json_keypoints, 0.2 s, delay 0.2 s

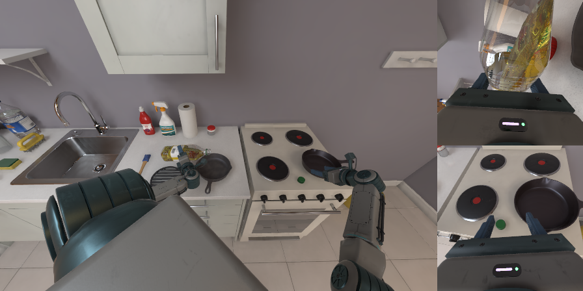R 810 30 123, 41 66 -62, 85 -53 0, 69. L 408 626 118, 39 92 -10, 12 -16 -98, 75. Head 44 42. Camera 115 61 726, 53 51 -67, 69 -72 0
{"right": {"points": [761.0, -50.0, 197.6, 772.5, 53.4, 122.9, 848.4, 6.0, 122.6]}, "left": {"points": [361.8, 516.3, 130.3, 413.7, 618.6, 70.9, 402.6, 634.0, 164.5]}, "head": [0.767, 0.737]}

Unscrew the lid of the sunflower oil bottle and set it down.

{"right": {"points": [758.9, -62.4, 203.2, 773.8, 44.8, 134.7, 849.4, -3.2, 134.7]}, "left": {"points": [361.4, 516.2, 127.4, 412.0, 620.2, 72.5, 403.0, 632.7, 160.3]}}
